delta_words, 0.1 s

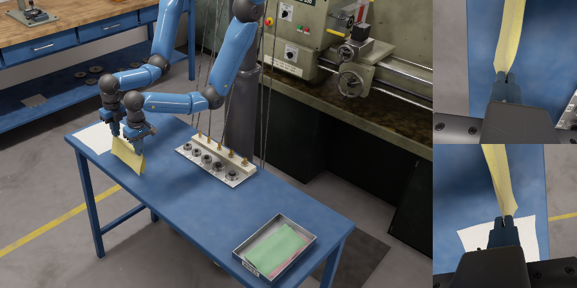R -383 1023 1448, 0 100 0, -73 1 -68, 2. L -270 1024 1327, 0 100 0, 73 0 68, 2. Base. Camera 1141, 2 59 80, 100 -3 0

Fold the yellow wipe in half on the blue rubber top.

R right 0 tipaway 0 close 2 L right 0 tipaway 0 close 2 B500500500
